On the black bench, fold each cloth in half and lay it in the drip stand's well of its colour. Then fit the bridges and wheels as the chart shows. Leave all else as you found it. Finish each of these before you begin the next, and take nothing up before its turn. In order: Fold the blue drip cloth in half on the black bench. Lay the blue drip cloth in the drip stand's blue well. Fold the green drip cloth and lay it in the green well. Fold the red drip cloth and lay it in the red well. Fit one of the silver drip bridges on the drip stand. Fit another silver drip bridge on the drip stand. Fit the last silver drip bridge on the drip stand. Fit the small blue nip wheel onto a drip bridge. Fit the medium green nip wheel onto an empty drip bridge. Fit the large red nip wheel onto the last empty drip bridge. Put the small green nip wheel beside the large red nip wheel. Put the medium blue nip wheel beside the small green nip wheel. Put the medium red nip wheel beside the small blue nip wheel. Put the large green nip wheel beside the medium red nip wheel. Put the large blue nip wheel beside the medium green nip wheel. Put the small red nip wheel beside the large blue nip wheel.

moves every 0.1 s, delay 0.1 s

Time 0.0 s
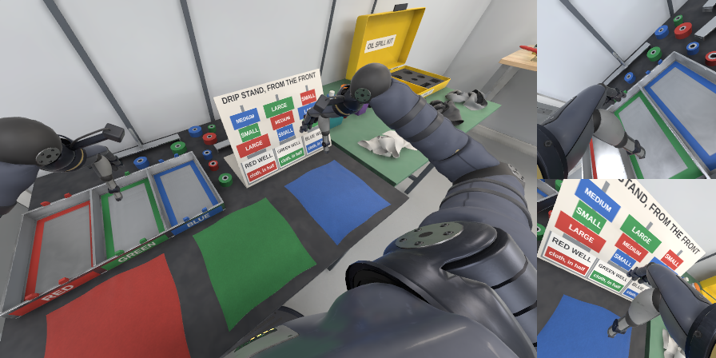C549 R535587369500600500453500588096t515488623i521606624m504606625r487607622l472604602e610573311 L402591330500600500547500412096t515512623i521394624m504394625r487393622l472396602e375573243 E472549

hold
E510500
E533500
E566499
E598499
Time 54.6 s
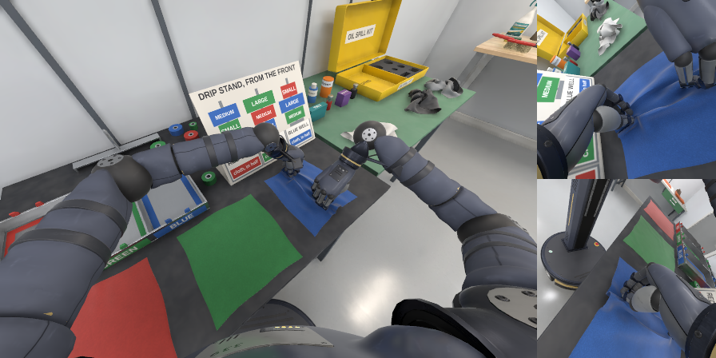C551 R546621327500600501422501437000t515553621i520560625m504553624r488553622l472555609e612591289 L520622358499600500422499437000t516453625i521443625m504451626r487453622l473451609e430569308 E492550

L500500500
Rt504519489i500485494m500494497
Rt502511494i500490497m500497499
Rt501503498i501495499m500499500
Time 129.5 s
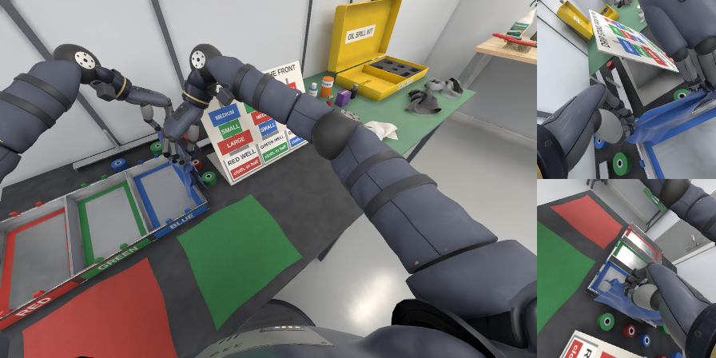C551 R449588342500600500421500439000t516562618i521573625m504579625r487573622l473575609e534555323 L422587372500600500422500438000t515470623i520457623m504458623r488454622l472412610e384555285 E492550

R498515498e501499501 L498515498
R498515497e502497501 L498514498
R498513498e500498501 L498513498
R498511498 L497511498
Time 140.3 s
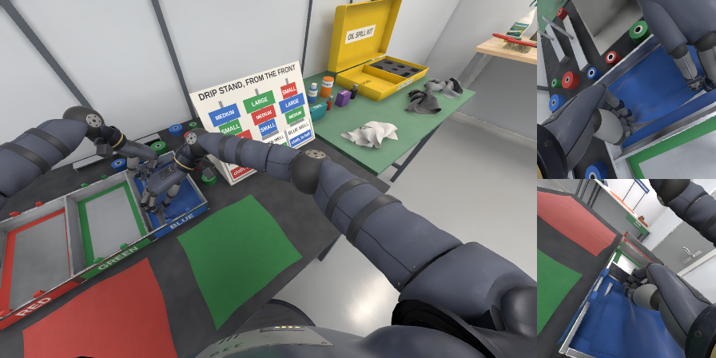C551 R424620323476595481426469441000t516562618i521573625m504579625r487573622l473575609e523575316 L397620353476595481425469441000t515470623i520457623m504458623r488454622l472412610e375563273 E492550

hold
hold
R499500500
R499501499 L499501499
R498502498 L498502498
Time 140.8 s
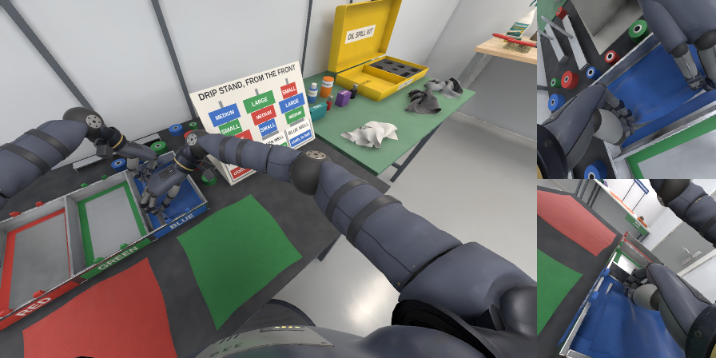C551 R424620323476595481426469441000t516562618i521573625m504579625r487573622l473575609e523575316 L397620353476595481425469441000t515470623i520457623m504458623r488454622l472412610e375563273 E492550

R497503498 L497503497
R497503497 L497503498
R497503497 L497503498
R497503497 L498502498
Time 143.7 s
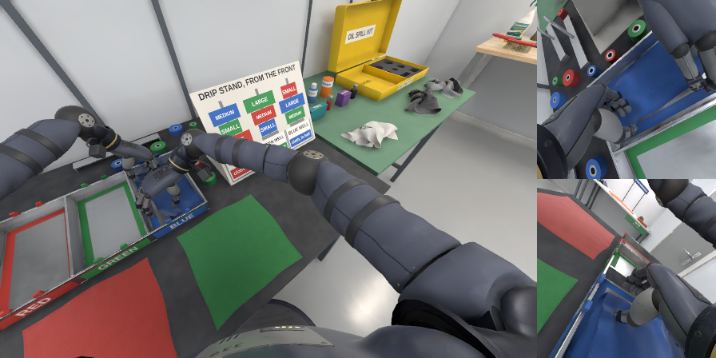C551 R422617321476595481425469441042t515516625i521573625m504574626r487573622l473576609e522574316 L395617351476595481425469441024t515473625i521434625m504433625r487433622l472431609e374562271 E492550

R502479500500501499500 L501478500
R502481500e504487505 L500481500501500499500
R503483501501502498500e505484506 L499484498502500498500
R505484501503503496500 L499484496503499496500
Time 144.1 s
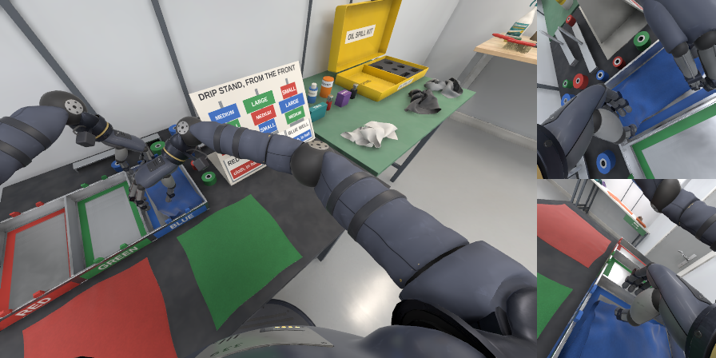C551 R423608321477596483424471442039t515520625i521573625m504574626r487573622l473576609e524567319 L395608351477596482425471441024t515473625i521434625m504433625r487433622l472431609e373559271 E492550

R507485500503504495500 L499485494503499496500
R510486501503504495500 L499486493503499496500
R513486502503504495500 L499487491504499495500
R515487503503503495500 L497488489504499495500
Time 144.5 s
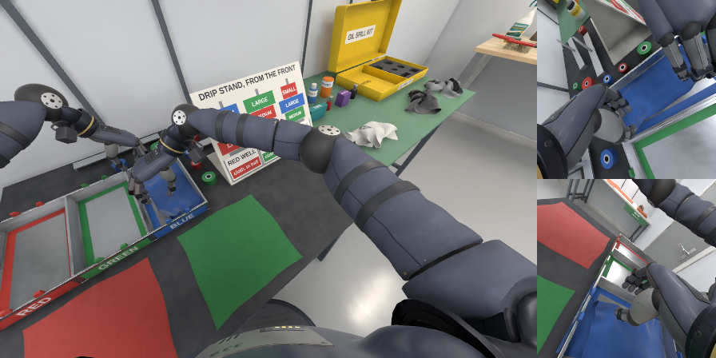C551 R428601322484598488419480446039t515520625i521573625m504574626r487573622l473576609e529560321 L395601349484598487424480438024t515473625i521434625m504433625r487433622l472431609e370558265 E492550

R518488503503503495500 L497488486503499496500
R520488503503504496500 L497488485503499496500
R522489503503504496500 L497490483503499496500
R524491504502504495500e521482504 L497491482504499496500e491496476
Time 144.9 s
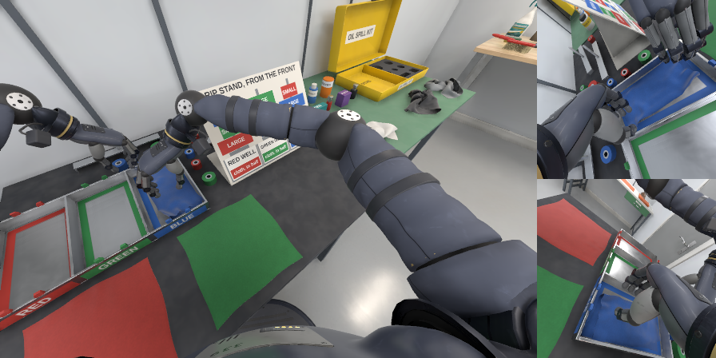C551 R436596324490599494415488449039t515520625i521573625m504574626r487573622l473576609e537554324 L394596342490599492424488436024t515473625i521434625m504433625r487433622l472431609e366557256 E492550

R526492504502503495500 L496493481504499495500e491494473
R527493504503503495500 L495494479503499495500
R527495504503503495500 L495496480503499496500
R524496504502503496500 L496497482503500497500
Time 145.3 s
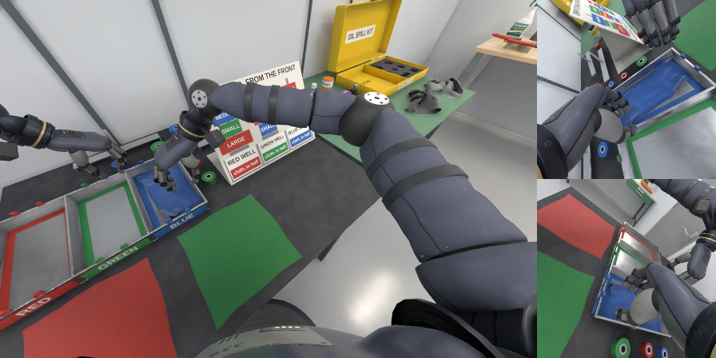C551 R448593326497600498411496454039t515520625i521573625m504574626r487573622l473576609e547547326 L392594334497600498425496434024t515472625i521434625m504433625r487433622l472431609e363555244 E492550

R518498503502502497500 L497499486502500497500
R513500502501501498500 L498499491
R507500501500501499500 L499500495
hold
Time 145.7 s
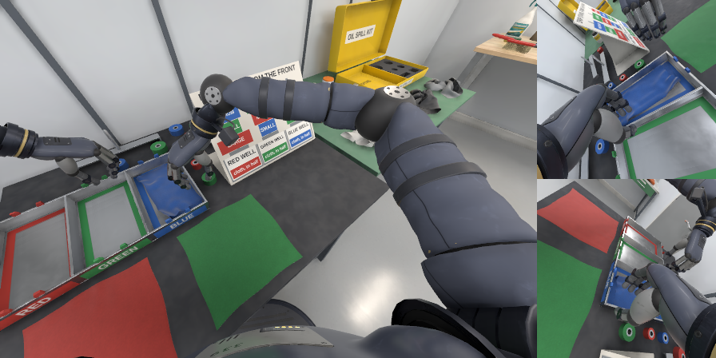C551 R454593327500600500410500456039t515520625i521573625m504574626r487573622l473576609e552546326 L391593330500600500425500434024t515472625i521434625m504433625r487433622l472431609e362555239 E492550

hold
hold
R504500496500499500500t500492500i500509500m500508500r500509500l500507500 L506500498t500508500i500492500m500492500r500492500l500491500
R508500491t500483500i500517500m500517500r500515501l500516499 L512500495t500517500i500483500m500485500r500489500l500485500
R513500486500498500500t500481500i500519500m500517500r500516501l500518498 L519500492t500524500i500476500m500479500r500482501l499478499
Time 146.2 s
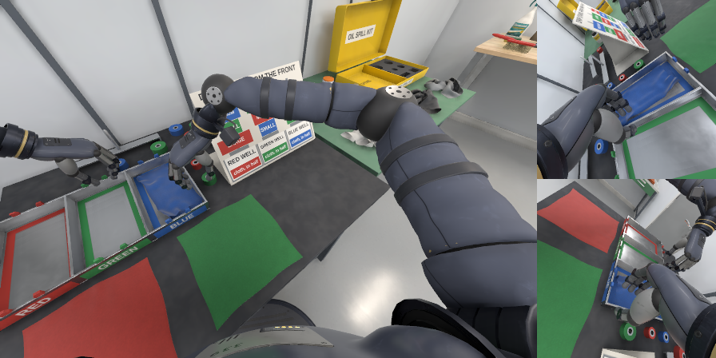C551 R456593326500600500411500455046t515517625i521577625m504578626r487577622l473580609e554546326 L393594329500600500424500434031t515476625i521430625m504430625r487429622l472427609e362555238 E492550

R516501482m500512500r500513500e518495499 L525501491t500521500i500480500m500483500r500479500l500482498
R517502481500498500500 L527502490500501500500m500487500r500485500
R517502481500497500500 L527502490r500491499l501496499
R516503482500497500500 L526502492500501499500
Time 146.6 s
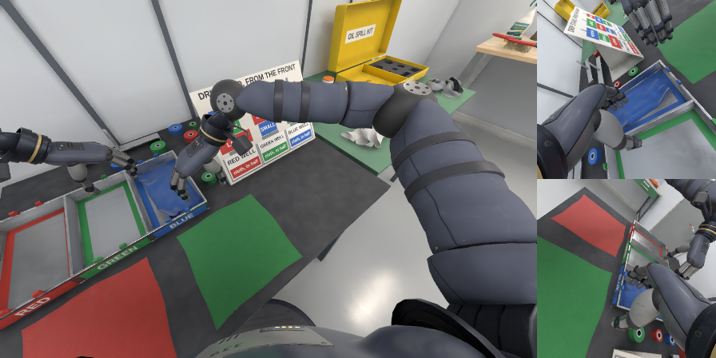C551 R462593318500600500412500453078t515500625i521593625m504592626r487593622l473594608e562544326 L403594325499600500424499435076t515499625i521407625m504409626r487408622l472406607e361555236 E492550

R516504482500498500500 L526504492
R516504482499498500500 L526504492
R515504482499497500500 L526504492500501500500
R514505483500497500500e512497498 L526505493
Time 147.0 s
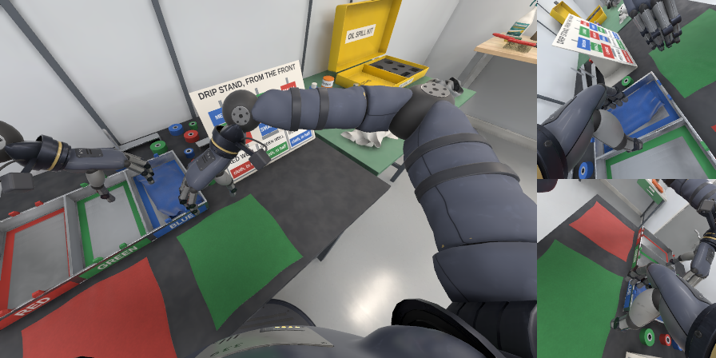C551 R469595310500600500414500449078t515500625i521593625m504593626r487593622l473594608e568545325 L415595321500600500424500436078t515500625i521407625m504407626r487406622l472406607e362555237 E492550

R514506484500498499500e511497498 L526506494500501500500
R514506484500498499500 L525505494
R513506483500498500500 L525505494
R512505484500497500500 L526506494500501500500
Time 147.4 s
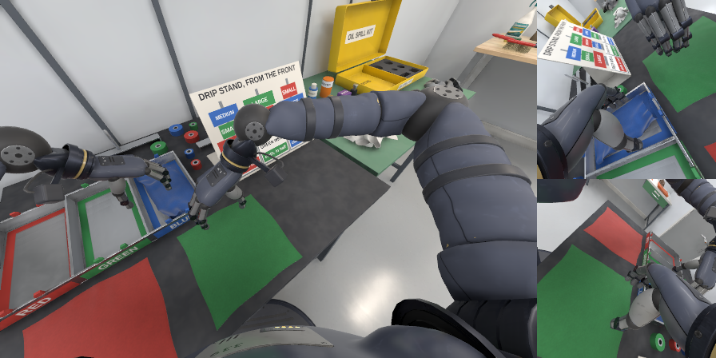C551 R475598303500600500416501446078t515500625i521593625m504593626r487593622l473594608e573545324 L426598319500600500423500436078t515500625i521407625m504407626r487406622l472406607e362557240 E492550

R512506484499497500500 L525506495
R512507485 L525506496
R511507485500499500500 L525507496500501500500
R511507486500498500500 L525508496
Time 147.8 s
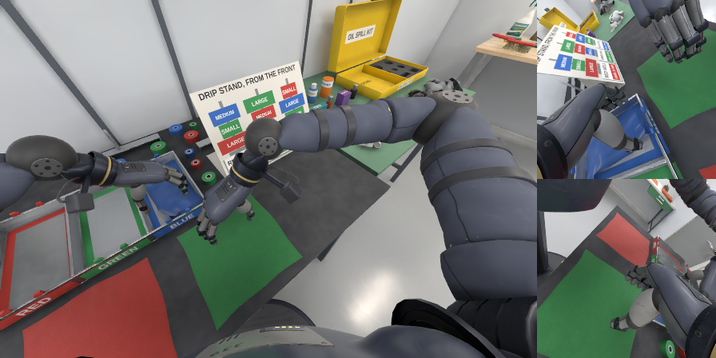C551 R480600296500600500417500444078t515500625i521593625m504593626r487593622l473594608e577547323 L437601317500600500422500437078t515500625i521407625m504407626r487406622l472406607e363559246 E492550

R511508486e507500498 L524509496e504501516
R510510486e507499498 L524510497500501499500e505504516
R510511486500499500500 L524510498e506508517
R509512487 L524512498500501500500e507508519
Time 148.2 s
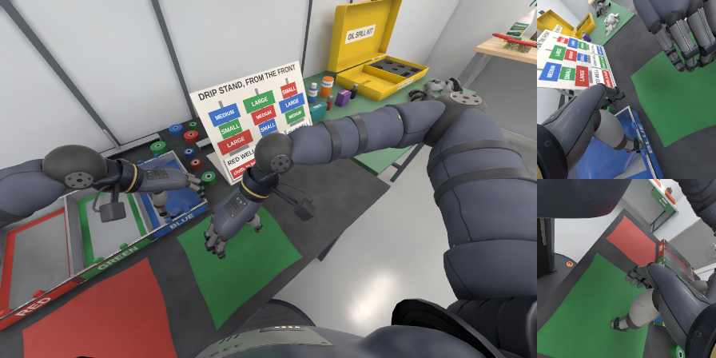C551 R485605290500600500418500442078t515500625i521593625m504593626r487593622l473594608e580548322 L448605315500600500421500439078t515500625i521407625m504407626r487406622l472406607e365561254 E492550

R509513487 L524513498
R509514487500499500500 L524513499501501500500
R509514488 L524514499
R507513489500499500500 L522513499500501500500
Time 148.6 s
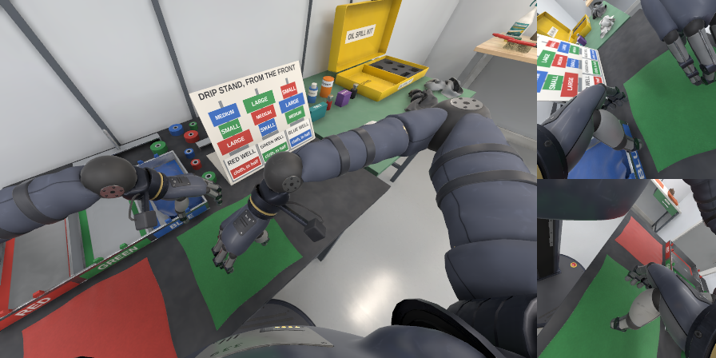C551 R489610284500600500419500441078t515500625i521593625m504593626r487593622l473594608e582550322 L458611314500600500420500440078t515500625i521407625m504407626r487406622l472406607e370565262 E492550

R506511491 L518512500
R505509493 L513509500
R503506496 L509506500
R501503497 L505503500
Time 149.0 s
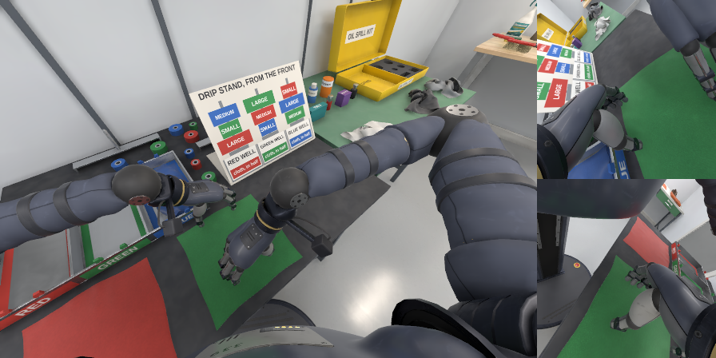C551 R491615281500600500420500441078t515500625i521593625m504593626r487593622l473594608e583552321 L465615314500600500420500440078t515500625i521407625m504407626r487406622l472406607e373569268 E492550

hold
hold
hold
R500503500 L500502500
R500506500 L500505500
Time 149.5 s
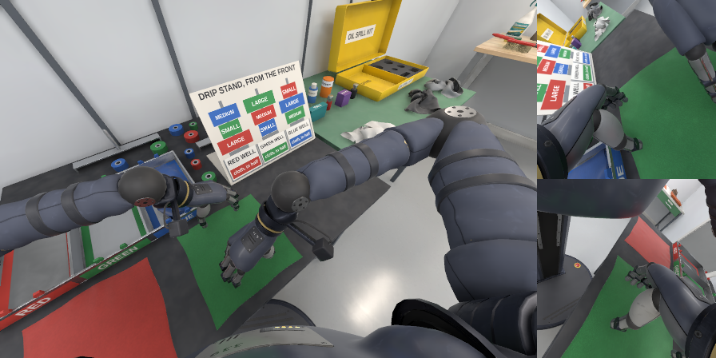C551 R491615280500600500420500441078t515500625i521593625m504593626r487593622l473594608e583553321 L466616314500600500420500440078t515500625i521407625m504407626r487406622l472406607e373569268 E492550

R500509500 L500509500
R499512500 L500511500
R499512500 L500511500500501499500
R500510500 L500509500
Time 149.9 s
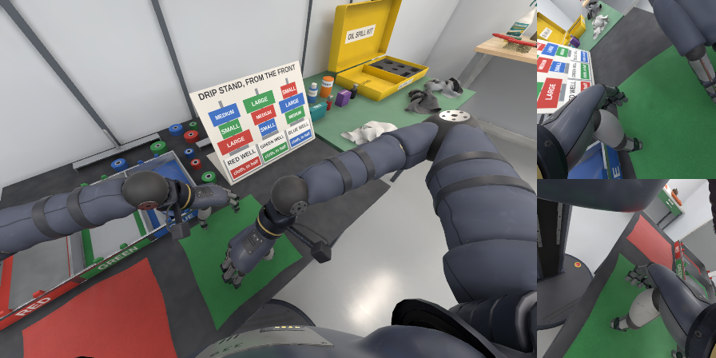C551 R491620280500600500420500441078t515500625i521593625m504593626r487593622l473594608e582556321 L466620314500600500420500440078t515500625i521407625m504407626r487406622l472406607e373571267 E492550

R500508500e498503500 L499507500
R500505499e499499501 L500505500
R500503499
hold
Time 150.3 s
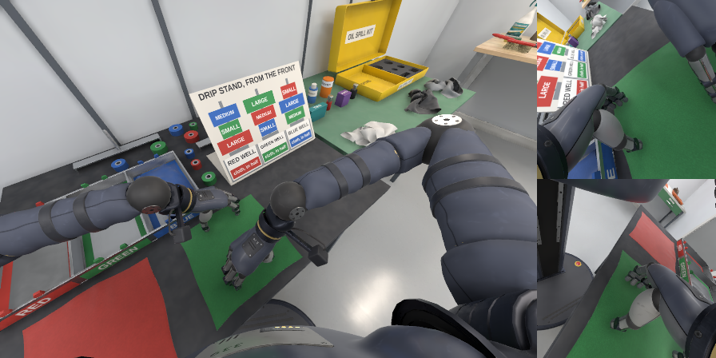C551 R491623280500600500420500441078t515500625i521593625m504593626r487593622l473594608e582556322 L466623315501600500419500441078t515500625i521407625m504407626r487406622l472406607e373572267 E492550

hold
hold
hold
R500501500 L500502500
R500503500
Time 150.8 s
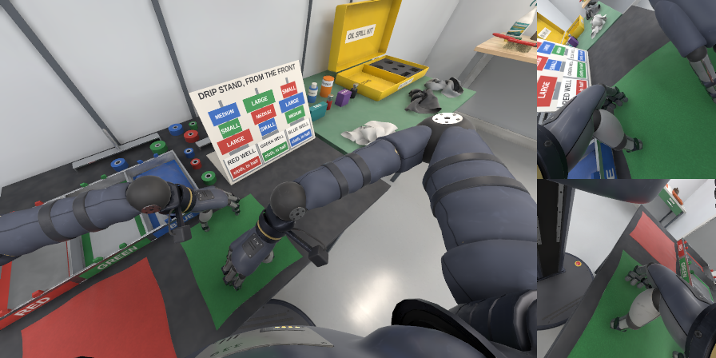C551 R491623280500600500420500441078t515500625i521593625m504593626r487593622l473594608e582556322 L466622315501600500419500441078t515500625i521407625m504407626r487406622l472406607e373572267 E492550

R500504500 L500502499
R500504501m500501500 L500503499
R500504501499500499500m500502500 L500503500
Rt500501500
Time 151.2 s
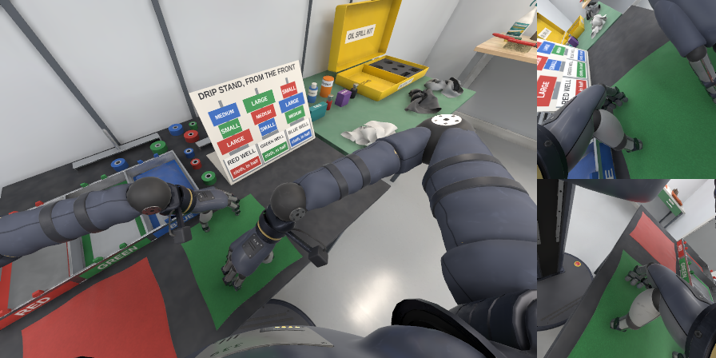C551 R491623280499600500420499441078t515500625i521593625m504592625r487593622l473594608e582557322 L466623315501600500419501441078t514500625i521407625m504407625r487406622l472406607e373572267 E492550

R501503501 L500504500m501499500
hold
Rm499502501
R500503500m499502501 Lt501499499
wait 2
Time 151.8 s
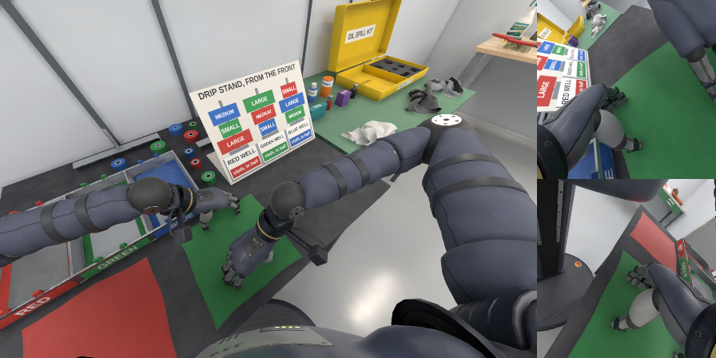C551 R491623280500600500420499441078t515500624i521593625m504592625r487593622l473594608e582557322 L466623315501600500420501441079t515501624i521407625m504407625r487406622l472406607e373572267 E492550

Rm499503501 Lt501498500
Lm501498501
Rt500505500i500495500m500497501r500497500l500496502 L500503500t500492501i500504500m500504501r500504500l500504501
R501503501i500494500m500495500r500496500l500495502 L501503501i500505500m500505501r500505500l500504502
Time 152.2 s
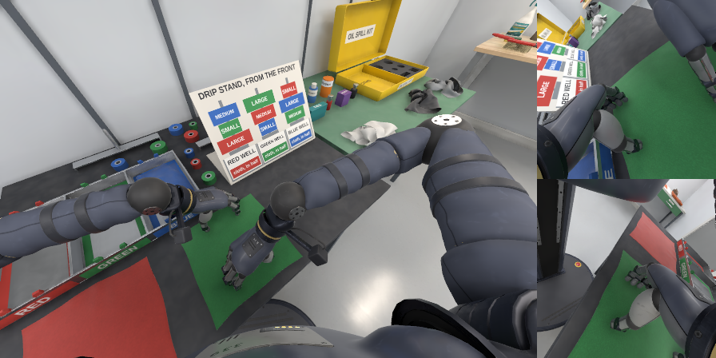C551 R491623280499600499420499440078t515500624i521593625m504592625r487593622l473593608e582557322 L466623315501600501420501441077t515500624i521407625m504407625r487407622l472406608e373572267 E492550

R502503502i500494500 L502503501i500505500
R503503503t500505500i500494500r500496500l500495500 L502503502i500505500m500505500r500505500l500508501
R504503503t500506500i500494500m500499500r500496500 L502503502t500494500i500505500m500505500r500505500l500507501
R504503503t500506500i500494500r500496500l499497500 L503503502i500505500m500505500r500505500
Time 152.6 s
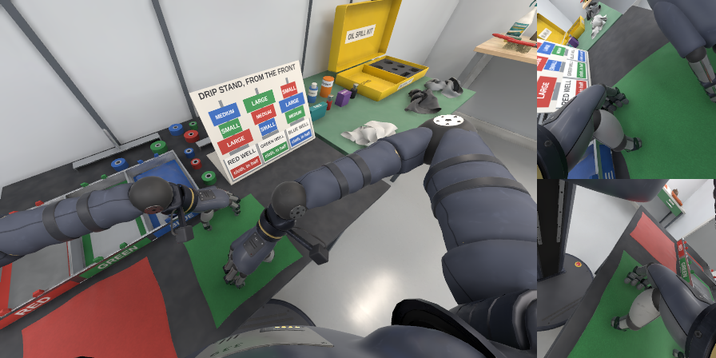C551 R492623281500600499420499440069t515504624i521585625m504592625r487588622l473585609e583557322 L467623315501600500419501441070t515497624i521414625m503411625r487413622l472416610e374573268 E492550

R504503503t500506500i500495500r500495500l499496500 L503503502t500499500i500505500m501505500r500505500l500504500
R504503503t500506500i500495500m500499500r500495500l500495500 L503503502i500505500m501505500r500505500
R504503503t500506500i500495500r500495500 L503503502i500505500m501505500r500505500l500503500
R504503503t500506500i500495500r500495500l500496500 L502503502i500505500m500505500r500505500l500503500
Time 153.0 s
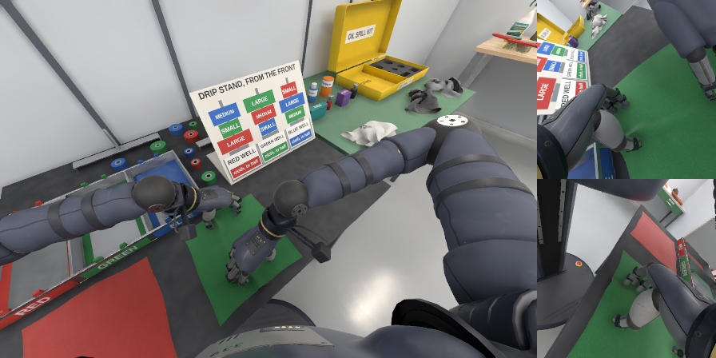C551 R493623282500600499420500441064t515509624i521582625m504594625r487582622l473580609e585557321 L468623316501600500420501441065t515498624i521419625m504416625r487419622l472420610e375573269 E492550

R504503503t500505500i500495500r500495500l500495500 L502503502i500505500m500505500r500505500l500503500
R504503503t500505500r500495500l500495500 L503503502i500505500r500505500l500503500
R504503503t500505501i500495500r500494500l500495500 L503503502i500505500m500504500r500505500l500503500
R504503503i500499500r500494500l500495500 L502503502i500505500m500504500r500505500l500503500
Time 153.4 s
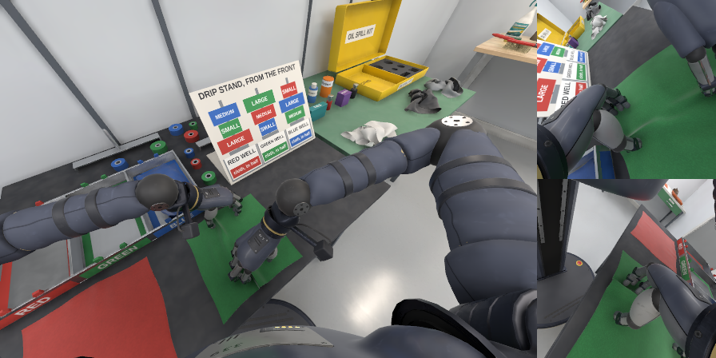C551 R494623282500600499420500441058t515514624i521581625m504593625r487576622l472575609e586557320 L470623317501600500419501441061t515498624i521424625m504421625r487425622l472423610e376574271 E492550

R504503503t500504501r500494500l500495500 L502503502i500504500m500504500r500505500l500504500
R503503503t500504500i500501500r500494500l500495500 L503503503i500504500m500504500r500505500l500504500
R503503503t501504500r500494500l500495500 L503503503i500504500m500504500r500505500l500504500
R503503503t500504500r500494500l500495500 L502503502i501504500m500504500r500505500l500505500
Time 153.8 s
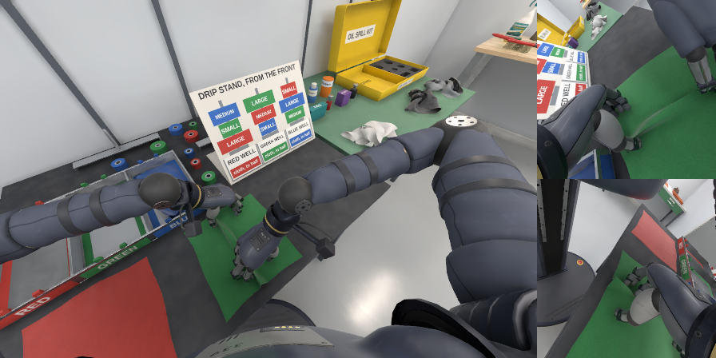C551 R495623283500600500420500441052t515520624i521581625m504592625r487569622l472569609e587556320 L471623318501600500419501441055t515498624i520430625m504426625r487431622l472428610e377574272 E492550

R503503503t500503500r500494500l500495500 L502503502i501503500m500504500r500505500l500505500
R504503503t500503500r500494500l500495500 L502503502i500503500r500505500l500506500
R504502502t500503500r500494500l500495500 L503502502i500503501m500504501r500505500l501506500
R503502502500500500500i500499500r500494499l500495500 L503502502i500503501r500505500l501506500
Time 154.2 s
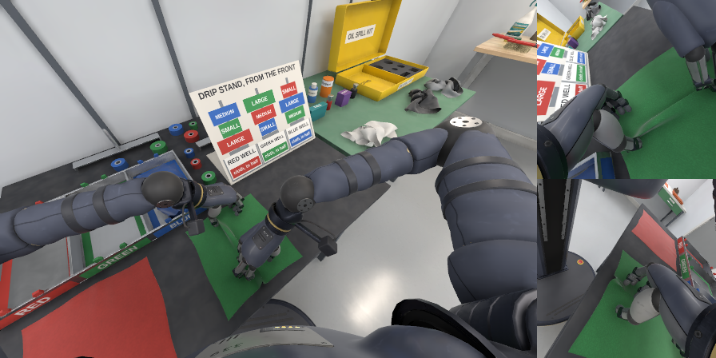C551 R496623284500600500420500441047t515525624i521582626m504593625r487561622l472563609e589556319 L472623319501600500419501441051t515498624i521434625m504431625r487438622l472434610e378574273 E492550

R503501503t500502501r500494499l500495500 L503502503i500503501m500504501r500505500l500506500
R504501503t500502501i500499500r500494500l500495500 L503502502i500504500m500504500r500505500l500506500
R504501503t500502501r500495500l500495500 L503501502i500504500m500504500r500506500l500506500
R503501502t500503500r500495500l501495500 L502501502i500504500m500505500r500506500l500506500
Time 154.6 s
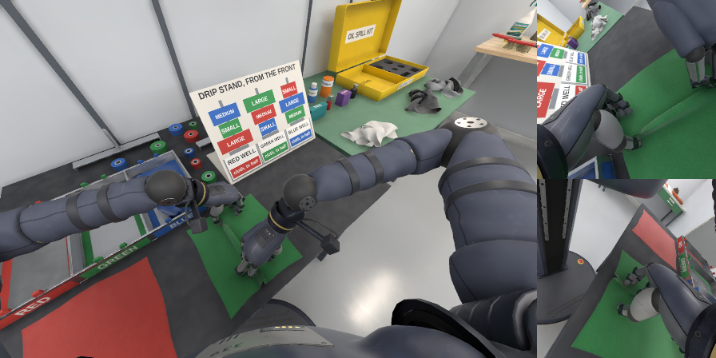C551 R498623285500600500420500440041t515531624i521582626m504592625r487554622l472556609e590556318 L473623319501600500419501441043t515497624i521440625m504437625r487444622l472442610e379574274 E492550

R503501502t500502500r500494500l501494500 L502501502i500504500r500506500l500506500
Rt500503500r500495500l500494500 Li500504500m500504500r500506500l500506499
Rr500495500 Li500504500m500505500r500506500l500506499
Rt500502501 Li500504500
